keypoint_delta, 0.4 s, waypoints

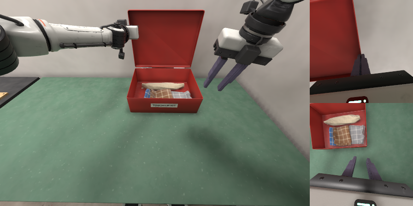R 211 234 318, -8 98 21, 97 13 -21, 40. L -134 137 698, 2 9 100, -100 0 2, 3. Base. Head 0 46. Camera 1281, 0 72 70, 100 0 0

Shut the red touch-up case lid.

R474469504517497522501498503 L500500477493502500502502500 B500500500 E501500
